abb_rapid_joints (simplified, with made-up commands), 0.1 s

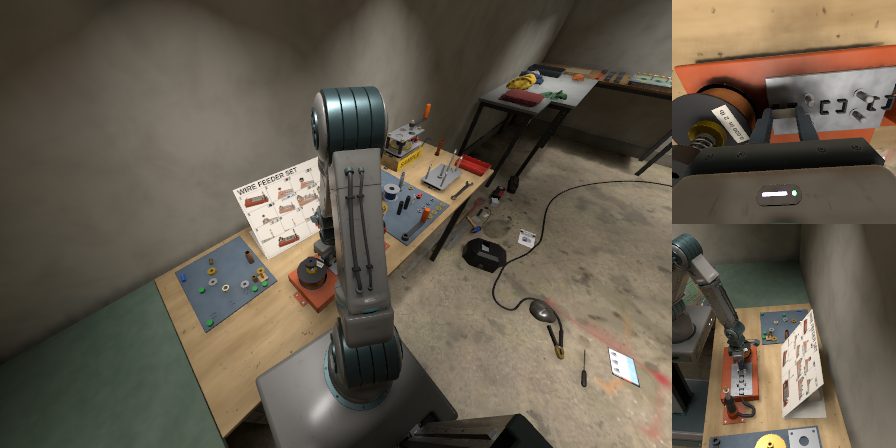R joints 23 28 3 134 -4 18 -27, 391 -126 78, 0 0 -100, 19 -98 0, 33. Torso joints 594. Base. Camera -9 107 765, 57 -36 -73, -54 -84 0
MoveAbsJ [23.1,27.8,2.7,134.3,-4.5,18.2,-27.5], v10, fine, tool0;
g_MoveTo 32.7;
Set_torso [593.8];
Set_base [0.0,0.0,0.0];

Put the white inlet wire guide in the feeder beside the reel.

MoveAbsJ [23.0,28.2,2.6,134.3,-4.5,17.7,-27.4], v20, fine, tool0;
g_MoveTo 19.2;
